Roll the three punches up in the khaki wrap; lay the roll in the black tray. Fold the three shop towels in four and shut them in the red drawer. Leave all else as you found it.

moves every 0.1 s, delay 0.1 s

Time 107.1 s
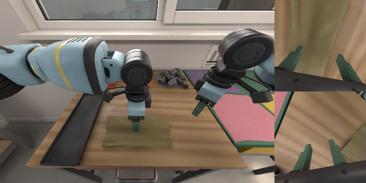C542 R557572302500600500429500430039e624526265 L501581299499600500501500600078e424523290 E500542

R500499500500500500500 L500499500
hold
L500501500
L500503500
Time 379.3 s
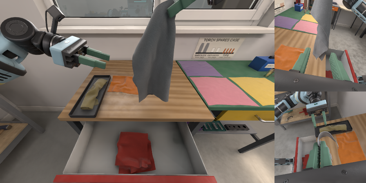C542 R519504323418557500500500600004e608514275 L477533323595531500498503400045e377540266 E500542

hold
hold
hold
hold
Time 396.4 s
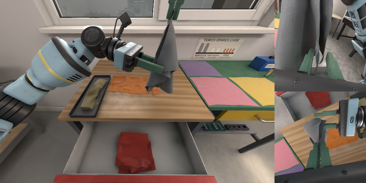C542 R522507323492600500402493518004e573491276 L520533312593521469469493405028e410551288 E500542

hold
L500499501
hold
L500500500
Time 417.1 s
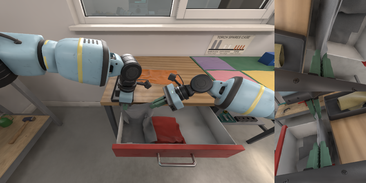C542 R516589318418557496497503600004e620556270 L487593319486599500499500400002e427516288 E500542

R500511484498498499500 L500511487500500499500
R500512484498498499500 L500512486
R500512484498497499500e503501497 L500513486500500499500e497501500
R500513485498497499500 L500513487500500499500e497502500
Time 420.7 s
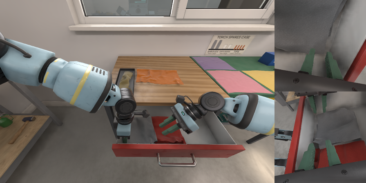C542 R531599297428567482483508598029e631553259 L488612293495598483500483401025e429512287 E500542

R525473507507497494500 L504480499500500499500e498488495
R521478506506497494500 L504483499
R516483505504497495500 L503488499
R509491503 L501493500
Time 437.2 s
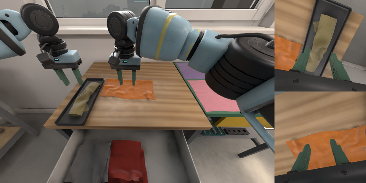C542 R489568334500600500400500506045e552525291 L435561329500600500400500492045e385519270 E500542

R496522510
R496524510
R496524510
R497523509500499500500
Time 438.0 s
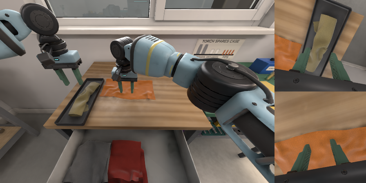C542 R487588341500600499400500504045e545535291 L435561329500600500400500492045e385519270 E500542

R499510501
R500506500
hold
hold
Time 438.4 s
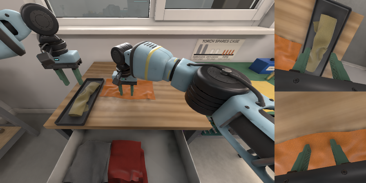C542 R487590341500600500400500504045e545537291 L435561329500600500400500492045e385519270 E500542

hold
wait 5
R500501500
R500502500
R500503500
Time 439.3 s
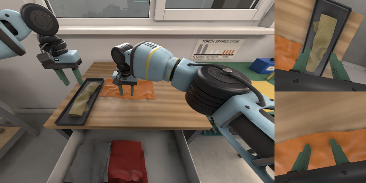C542 R487591341500600500400500504045e545537291 L435561329500600500400500492045e385519270 E500542

R500503500
R500503500e500499500
R500503500e500498500
hold
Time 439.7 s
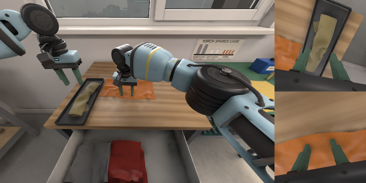C542 R487592341500600500400500504045e545537291 L435561329500600500400500492045e385519270 E500542

hold
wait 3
R500502500500500500493
hold
hold
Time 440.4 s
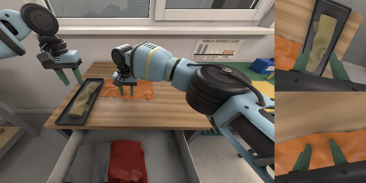C542 R487592341500600500400500504039e545537291 L435561329500600500400500492045e385519270 E500542

hold
R500502500500500500495
hold
hold
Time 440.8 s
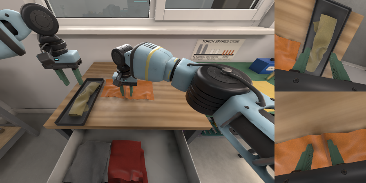C542 R487592341500600500400500504034e545537291 L435561329500600500400500492045e385519270 E500542

hold
R499502500500500500495
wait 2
R500502500
R500502500500500500494
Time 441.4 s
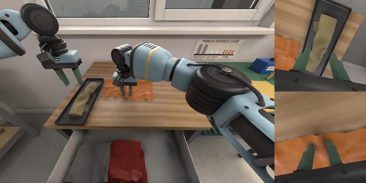C542 R487592341500600500400500504029e545537291 L435561329500600500400500492045e385519270 E500542

hold
hold
hold
R500502500500500500495
hold
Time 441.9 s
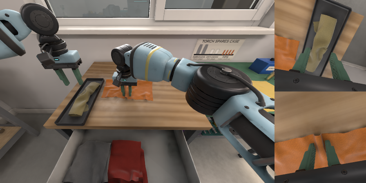C542 R487592341500600500400500504019e545537291 L435561329500600500400500492045e385519270 E500542

hold
hold
R500502500500500500494
hold
hold
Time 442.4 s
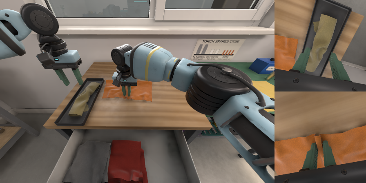C542 R487592341500600500400500504013e545537291 L435561329500600500400500492045e385519270 E500542

hold
R500502500500500500496
hold
hold
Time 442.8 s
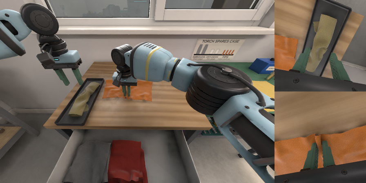C542 R487592341500600500400500504011e545537291 L435561329500600500400500492045e385519270 E500542

hold
R500502500500500500494
R500502500500500500494
hold
hold
R500502500500500500495
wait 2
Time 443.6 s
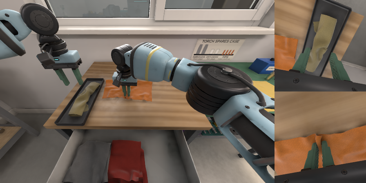C542 R487592341500600500400500504010e545537291 L435561329500600500400500492045e385519270 E500542

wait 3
R500500499502500500500 L501501502500501500500
R500497498506500500500 L502501505500502500500
R500495497508500500500 L503502506500502500500
R500494496508500500500 L504502507500503500500
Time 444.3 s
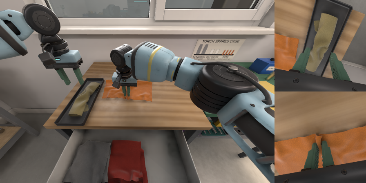C542 R486590340500600508400500504010e550535292 L435562330500600500400500494045e387519271 E500542

R500496494509500501500 L504502508500503500500
R500498493510500501500 L505502509500503500500
R501498492511500501500 L507503510
R500498490511500502500 L510504511500502500500
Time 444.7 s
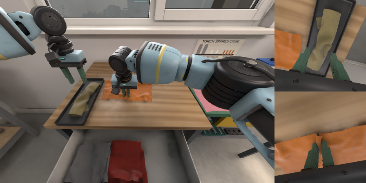C542 R487589337499597525400497504010e557532293 L438563335500600500400500498045e390520274 E500542

R500498489512500503500e517492500 L514504513500503500500
R500499488512500503500e515490499 L518505515
R500499488511501503500 L521506517501502500500
R500499489511501503500 L523506517501502500500
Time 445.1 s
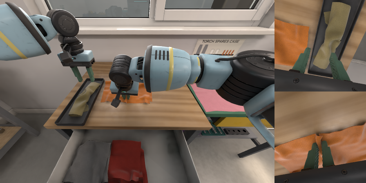C542 R486588332494590542400492504010e564529293 L446566342500600500400500502045e398521280 E500542

R500499490510501503500 L524507517500502500500
R501500491508501502500 L525507516500502500500
R500500494506500502500 L525507515
R499500496 L524506513
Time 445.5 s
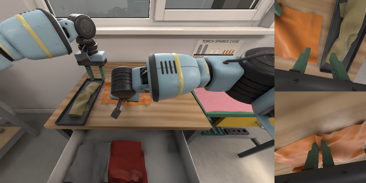C542 R487588329492585552401488504010e567528292 L456568348500600499400500504045e411523286 E500542

R500500498501500500500 L525506511e527502509
R500500499501500500500 L526507510e527501507
R500500500 L528508510e530502507
L530509510
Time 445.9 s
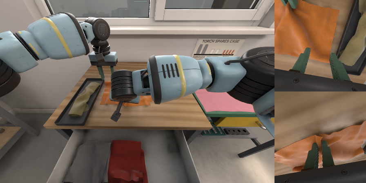C542 R486588328491584553401488504010e567528292 L468571352500600500400500504045e423523289 E500542

L530510509
L529509508
L527507507
L525507506
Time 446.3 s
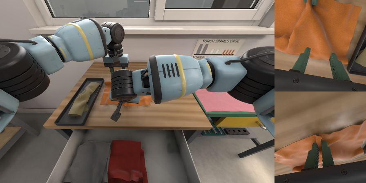C542 R486588328491584553401488504010e567528292 L480575356500600499400500504045e438527291 E500542

L520506505
L515504504
L508502502
L502501501
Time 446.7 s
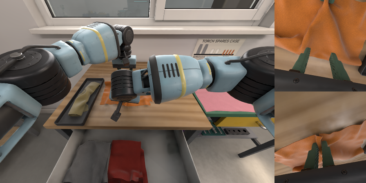C542 R486588328491584553401488503010e567528292 L487577357500600500400500504045e448529291 E500542

hold
hold
L494498499
R500501501 L486495497
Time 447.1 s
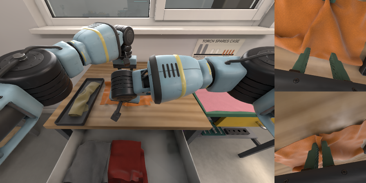C542 R486588328491584553401488503010e567528292 L486576357500600500400500504045e446529291 E500542

L481493496
R500501501 L479492496500501500500
R500501502 L477491496e473491498
R500501503499500499500 L475490496e474489497
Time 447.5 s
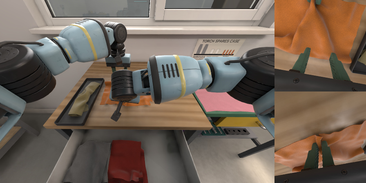C542 R487588329491584553401488503010e567528292 L477573356500600500400500505045e435525291 E500542

R500501504497500499500 L473491495
R500501505496500499500 L473490495
R500502506495500498500 L473492495
R500500507495499498500 L473491495
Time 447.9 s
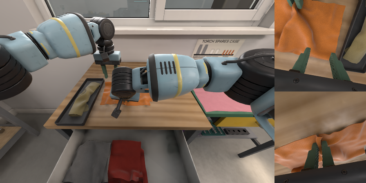C542 R487589331493587548401490504010e566529292 L465569354500600500400500505045e423523289 E500542

R500500507494499498500 L474493495
R500501508493500498500 L476493496
R500501508493500497500e490499500 L476494496
R500500508493500497500e489500500 L474495495
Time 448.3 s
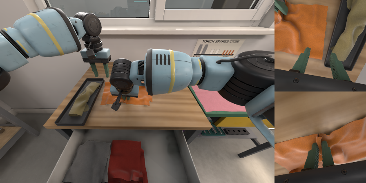C542 R486589335497593538400495504010e563529292 L453566351500600500400500505045e413522287 E500542

R500500508492500498500e490502500 L474495495
R500501508491500498500 L476495496
R500501508491500498500 L481497497
R500501508491500499500 L486499498
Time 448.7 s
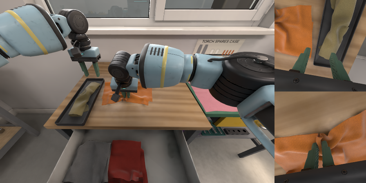C542 R487590338500596526400498504010e557531293 L444564350500600500400500505045e406522284 E500542

R500501507491500499500 L493499499
R500501506492499500500
R500501505491499500500
R500501506489500500500
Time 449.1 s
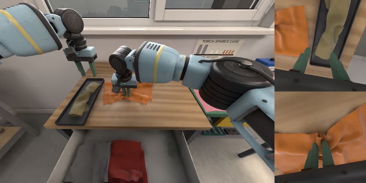C542 R487590341500599513400500504010e552534292 L442564350500600500400500505045e404522283 E500542

R500502506490501500500
R500502504492500500500
R500501502495500500500
hold
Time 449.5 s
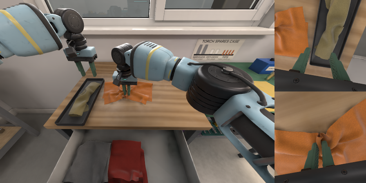C542 R487591342500600500400500504010e544536291 L442564350500600500400500505045e404522283 E500542

R500500500
hold
R500500500500500500510
R500500500500500500504 L500501498500499500500
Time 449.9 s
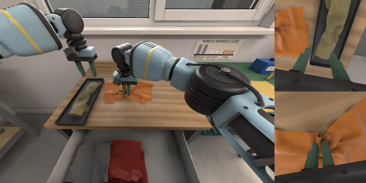C542 R487591342500600500400500504016e544536291 L442564350500600500400500505045e404522283 E500542

R500500500500500500510 L501501497
R500500499 L501501496500498500500
R500499499500500500511 L501502495500498500497e495497496
R500495499 L500502495500498500500
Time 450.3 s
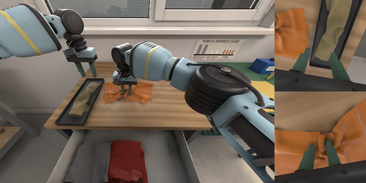C542 R487591342500600500400500504030e544536291 L442565348500600500400500502042e403521282 E500542

R501490498 L501502495500498500500
R501484498500501500500 L501502494500497500500
R502481497500502500503e504486499 L501503493500497500500
R502483497500502500500 L502503492500497500500
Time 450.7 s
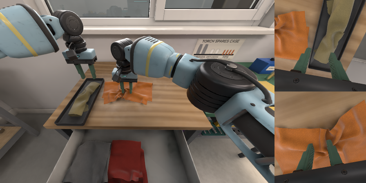C542 R487584341500600500400500506033e546532291 L443565345500600500400500498042e401521281 E500542

R504487496500502500500 L503503492500497500496
R508493493500504500500 L504505491500496500500
R513498491500506500500 L507506489500495500500
R519501488499509500500 L512508487500494499500
